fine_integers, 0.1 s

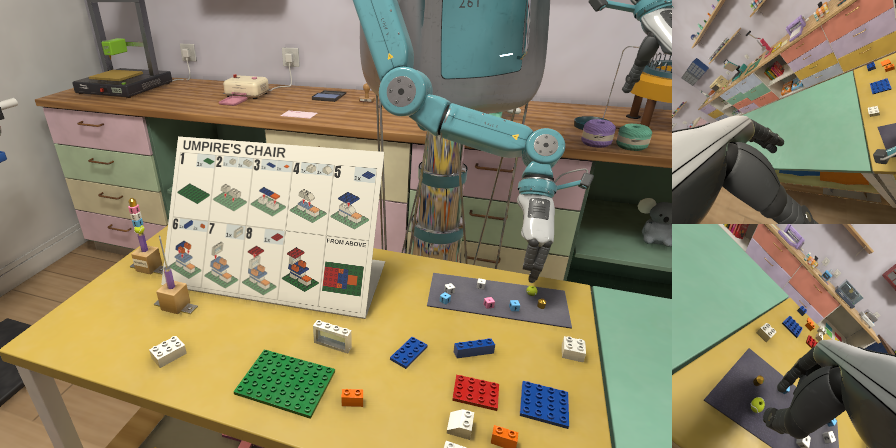R 442 -62 58, 0 0 -100, 78 -63 0, 15, tips 15 26 124, 16 68 125, 6 43 75. L 400 170 349, 0 0 -100, -100 0 0, 96, tips 15 12 123, 21 -106 124, 4 -106 125. Base. Camera 1034 -637 580, -83 27 -49, 32 95 -2
44167,-6200,5800,-28316,-13567,-24,1509,1522,2564,12391,1563,6812,12492,623,4334,7460,39969,17048,34884,22213,-22212,-2,9600,1521,1199,12310,2118,-10566,12424,410,-10620,12530,0,0,0

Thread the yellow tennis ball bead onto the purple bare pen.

44165,-6198,5100,-28299,-13572,-16,1539,1526,2517,12399,1551,6858,12494,619,4329,7472,39974,17053,34885,22213,-22211,0,9600,1521,1199,12310,2118,-10566,12424,410,-10620,12530,12,-4,2
